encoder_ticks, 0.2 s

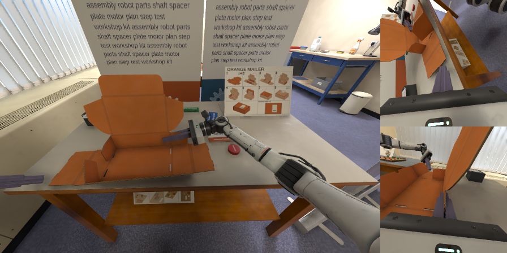R joints 49 27 -43 65 -59 62 -78, 596 -29 843, 15 96 -23, 99 -15 0, 2. L joints 42 66 -33 64 -59 83 -146, 522 411 826, 30 -73 -61, -60 35 -72, 0. Torso joints 241. Base. Head -15 36. Camera 154 -23 1226, 78 -21 -59, -26 -96 0
2610,2359,1554,2787,1374,2757,1157,2,2531,2799,1675,2774,1371,2996,383,0,241,0,0,2048,1874,2461

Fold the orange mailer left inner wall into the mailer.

2592,2350,1579,2775,1403,2765,1123,0,2524,2803,1676,2791,1374,2987,393,0,241,0,0,2048,1874,2461
